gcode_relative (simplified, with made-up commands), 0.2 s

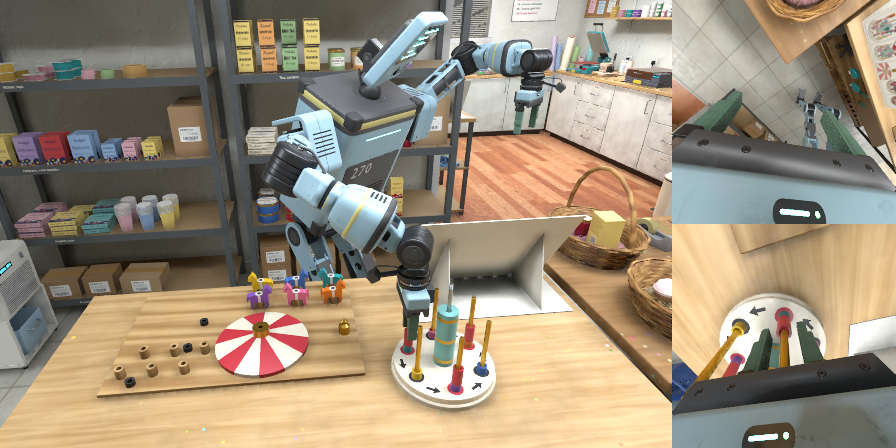R 543 -388 94, -1 0 -100, -74 67 0, 35. L 422 418 380, 0 0 -100, 0 -100 0, 110. Base. Camera 966 -1044 727, -63 64 -44, 72 69 -2

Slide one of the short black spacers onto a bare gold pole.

T1 G91 G1 X0.0 Y0.0 Z5.9
